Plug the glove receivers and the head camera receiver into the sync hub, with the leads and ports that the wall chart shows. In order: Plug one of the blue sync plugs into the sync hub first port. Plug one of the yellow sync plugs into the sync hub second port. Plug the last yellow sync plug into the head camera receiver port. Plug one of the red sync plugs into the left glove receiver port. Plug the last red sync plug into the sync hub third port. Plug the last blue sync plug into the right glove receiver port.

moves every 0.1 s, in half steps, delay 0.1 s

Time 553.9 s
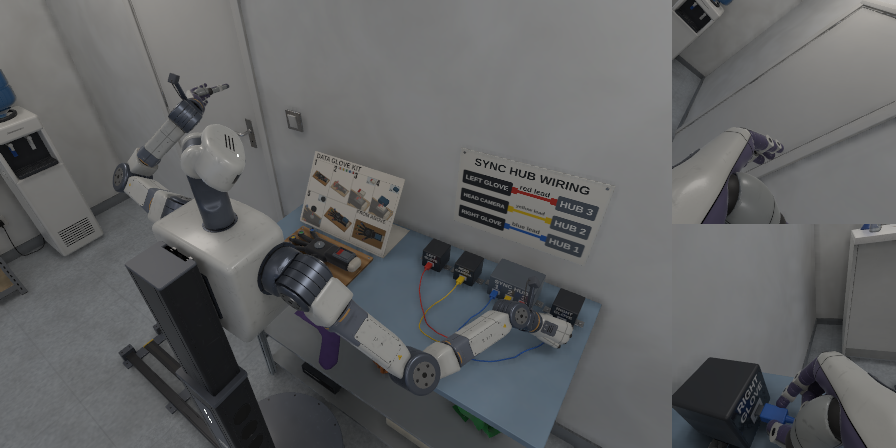C538 R643758434544572554577500437006t516532624i516560625m507545563r490543556l478542551e529722383 L396613581562497579577482439096t515512623i521394624m504394625r487393622l472396602e326665533

R502500507t503523492i504478491l500500501
R503500513t504531487i506471486
R504502517i506470485
R505502520t505531486i506469484l501500500
R506502518500498498500
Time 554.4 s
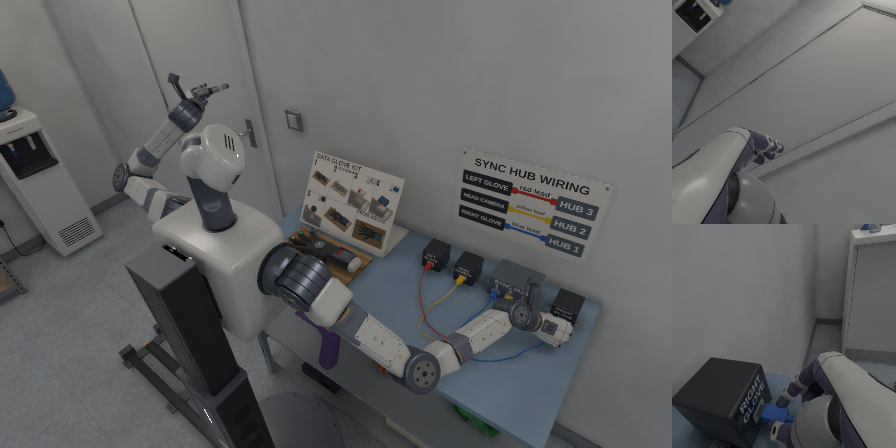C538 R643758435545572554577500436004t515533624i516560625m507545563r490543556l478542551e529722385 L396613581562497579577482439096t515512623i521394624m504394625r487393622l472396602e326665533

R504502517i506469485
hold
hold
hold
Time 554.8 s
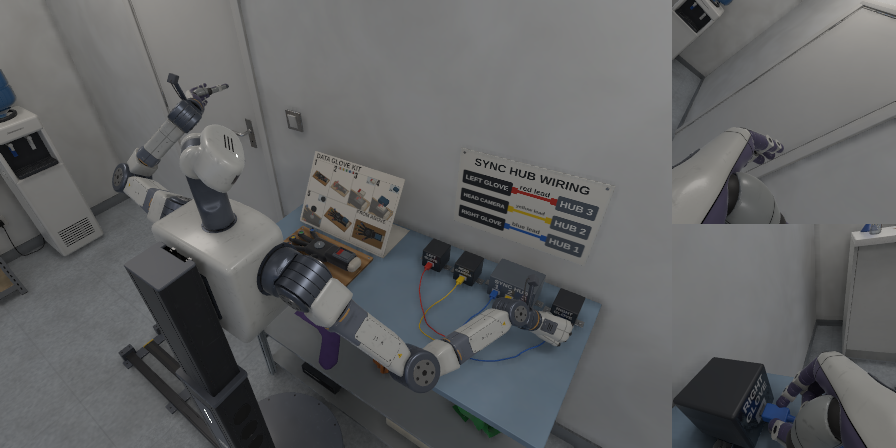C538 R643758435545572553577499436004t514534624i515560625m507545563r490543556l478542551e529722385 L396612581562497579577482439096t515512623i521394624m504394625r487393622l472396602e326665533

R506504518
R510504519t507530486i507468483
R511504523
R509504523
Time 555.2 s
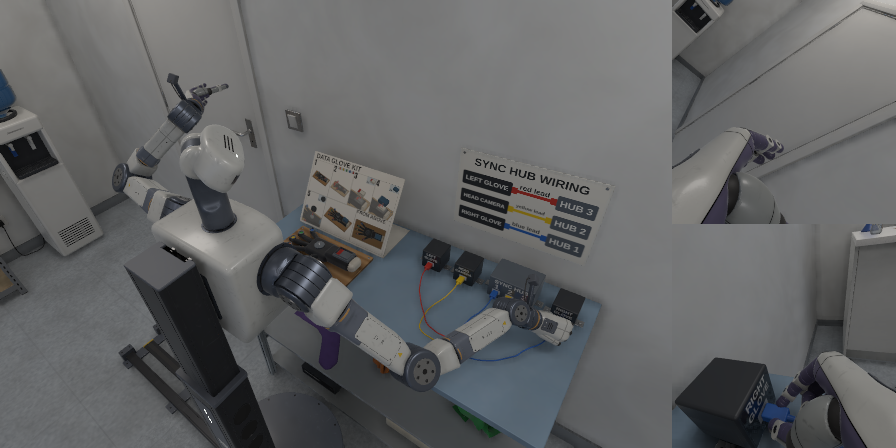C538 R644758436545572553577499436004t515534624i515560625m507545563r490543556l478542551e530722386 L396613581562497579577482439096t515512623i521394624m504394625r487393622l472396602e326665533

R505504522t504531486
hold
R503504513
R503504505
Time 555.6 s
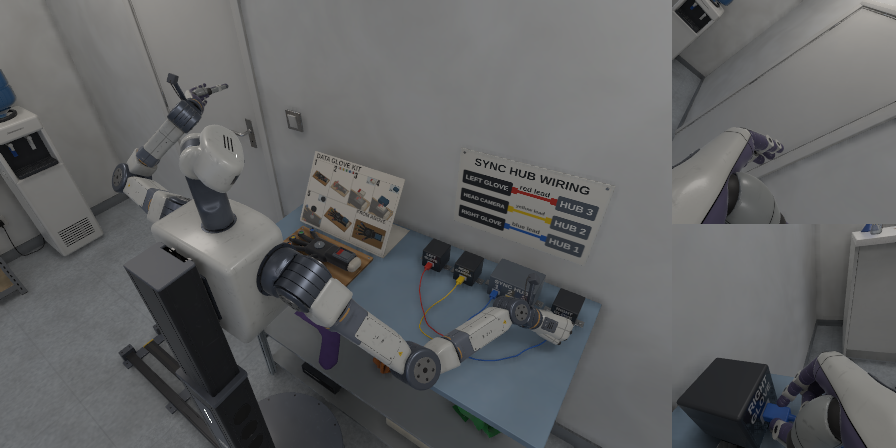C538 R644757436545572553577499436003t514535623i515561625m507545563r490543556l478542551e530722387 L396612581562497579577482439096t515512623i521394624m504394625r487393622l472396602e326665533

R503502505
hold
hold
R500502502
R496500499
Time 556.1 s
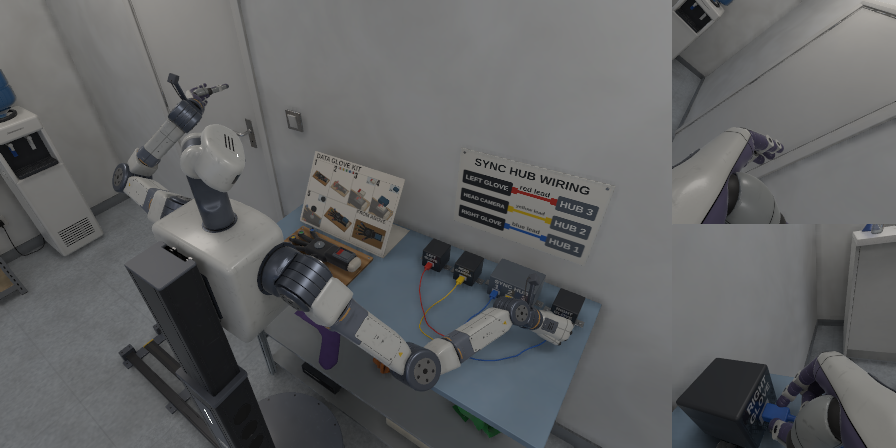C538 R644757436545571554577499437004t514534623i515561625m507545563r490543556l478542551e530722386 L396613581562497579577482439096t515512623i521394624m504394625r487393622l472396602e326665533

hold
R498500500t503524490i505474489r500500499l500500499
Rt502521492i504478491
Rt501516495i503482494m500500499
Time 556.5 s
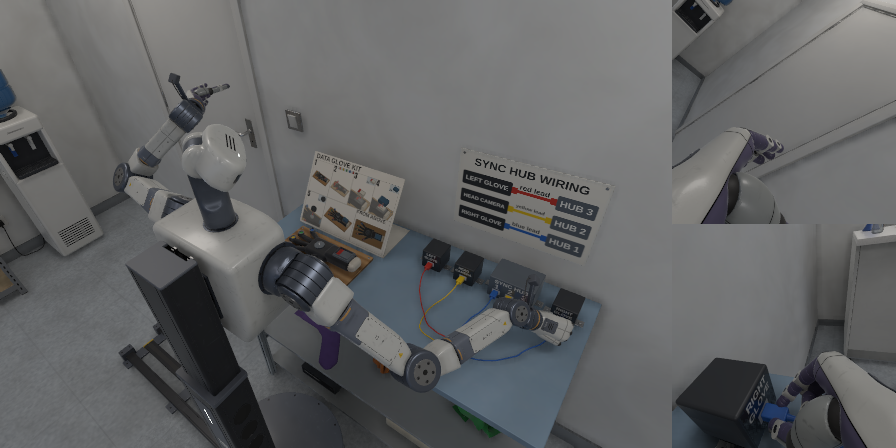C538 R644757435545571554578499437004t515534624i515561625m507545563r490543556l478542551e529722385 L396613581561497579577482439096t515512623i521394624m504394625r487393622l472396602e326665533

Rt501519493i504479492
Rt501510497i502489497
Rt500501500i499500500m500500501
R500500502t500498500i499502500m500500501
Rt500496500i499504500
Rt500489499i500510499m500500502r500499502l500499501
